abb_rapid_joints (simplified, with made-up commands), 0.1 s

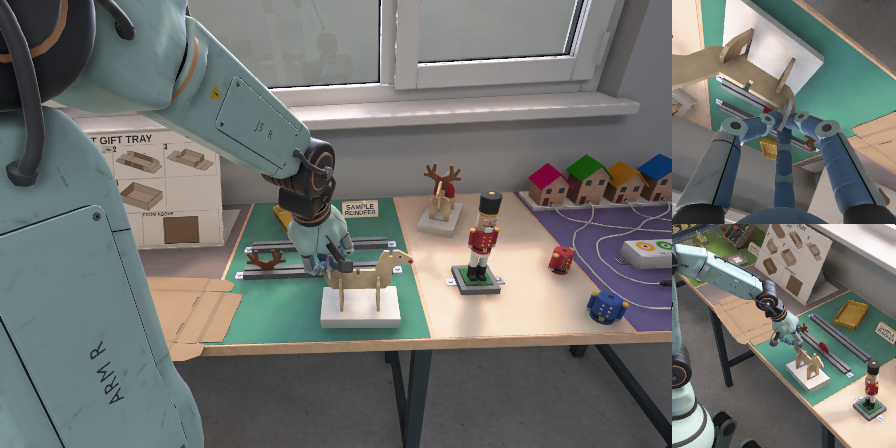R joints 26 -10 128 17 29 -120, 382 -156 126, 36 -11 -93, 14 99 -7, 0, tips 0 -11 146, 5 4 145, -6 4 145. Torso joints 61. Base. Camera -144 -137 537, 84 -6 -53, -11 -99 -5
MoveAbsJ [25.6,-10.4,128.3,17.1,28.8,-120.0], v10, fine, tool0;
g_MoveTo 0.2;
Set_thumb [0.0,-10.5,146.1];
Set_index [5.0,3.9,144.9];
Set_middle [-6.5,3.9,144.6];
Set_torso [60.6];
Set_base [0.0,0.0,0.0];

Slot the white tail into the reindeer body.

MoveAbsJ [25.8,-9.7,128.2,17.8,28.7,-120.7], v30, fine, tool0;
g_MoveTo 25.0;
Set_thumb [1.0,19.5,124.1];
Set_index [-13.1,-20.1,124.9];
Set_middle [6.5,-17.1,130.6];
Set_base [0.1,0.0,0.0];
